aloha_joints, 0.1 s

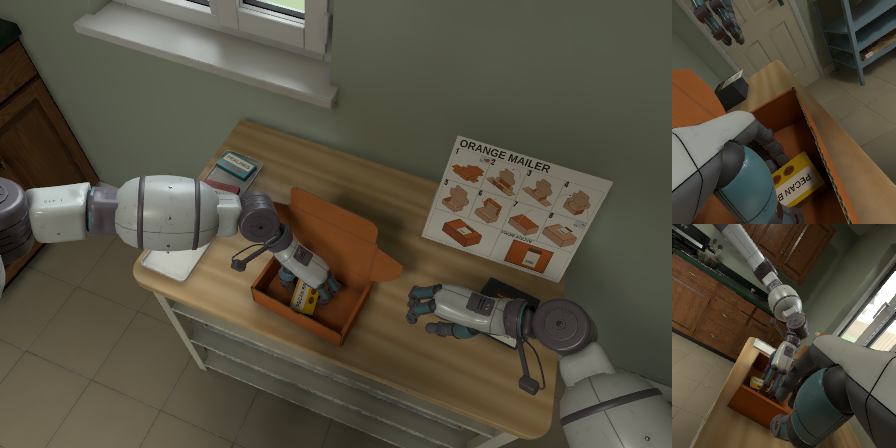R joints 73 70 -56 107 127 -54 -64, 618 -244 1011, 6 37 -93, 16 91 37, 20, tips 21 38 153, 30 78 155, 6 78 155. L joints 98 39 -97 96 101 -45 -43, 667 17 846, 1 0 -100, -1 100 0, 59, tips 22 -18 153, 29 -98 155, 6 -96 155. Torso joints 484. Base. Camera 224 -156 1823, 55 15 -82, 34 -94 6
[1.710, 0.674, -1.695, 1.674, 1.769, -0.782, -0.745, 0.49, 0.022, -0.018, 0.153, 0.029, -0.098, 0.155, 0.006, -0.096, 0.155, 1.273, 1.221, -0.985, 1.875, 2.217, -0.938, -1.114, 0.17, 0.021, 0.038, 0.153, 0.030, 0.078, 0.155, 0.006, 0.078, 0.155, 0.484, 0.000, 0.000, 0.000]

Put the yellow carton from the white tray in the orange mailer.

[1.742, 0.682, -1.696, 1.693, 1.782, -0.796, -0.729, 0.64, 0.022, -0.009, 0.153, 0.029, -0.109, 0.155, 0.006, -0.106, 0.155, 1.272, 1.222, -0.985, 1.876, 2.217, -0.938, -1.115, 0.17, 0.021, 0.038, 0.153, 0.030, 0.079, 0.155, 0.006, 0.078, 0.155, 0.485, 0.000, 0.000, 0.000]
